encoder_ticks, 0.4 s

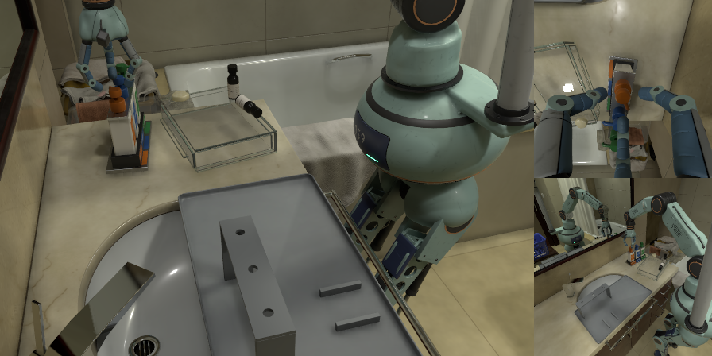R joints 17 40 72 3 61 17, 575 -172 984, 1 0 -100, 83 -56 1, 50, tips 0 -33 146, 29 17 147, -29 17 146. Torso joints 289. Base. Camera 604 863 1413, -27 -78 -57, -94 33 -1
2237,2498,2871,2078,2740,2236,50,0,-33,146,29,17,147,-29,17,146,289,0,0,2048

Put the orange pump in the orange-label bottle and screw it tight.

2238,2501,2866,2079,2748,1646,51,0,-33,146,29,16,147,-29,17,146,289,0,0,2048
